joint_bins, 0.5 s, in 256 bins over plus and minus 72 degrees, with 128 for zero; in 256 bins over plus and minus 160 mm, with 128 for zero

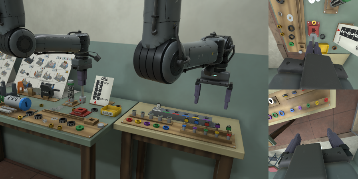R joints -4 -2 16 103 -2 -99 -14, 394 -345 993, 0 0 -100, 0 -100 0, 94. L joints 0 3 -7 94 40 -95 51, 420 273 968, 0 0 -100, 100 -9 0, 8. Torso joints 677. Base. Camera -416 -399 1244, 87 40 -27, 43 -90 5

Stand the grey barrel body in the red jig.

128 128 128 128 128 128 128 255 129 123 135 121 130 135 130 1 128 128 128 128
